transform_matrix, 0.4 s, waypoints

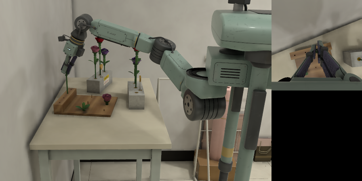R 844 -332 164, 43 -7 -90, -17 -99 0, 4. Base. Camera 306 953 531, 15 -93 -32, -99 -16 2
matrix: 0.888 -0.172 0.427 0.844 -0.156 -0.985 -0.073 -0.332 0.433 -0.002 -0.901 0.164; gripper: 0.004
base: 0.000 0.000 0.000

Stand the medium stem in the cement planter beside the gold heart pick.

matrix: 0.889 -0.168 0.427 0.841 -0.151 -0.986 -0.072 -0.334 0.433 0.000 -0.901 0.236; gripper: 0.000
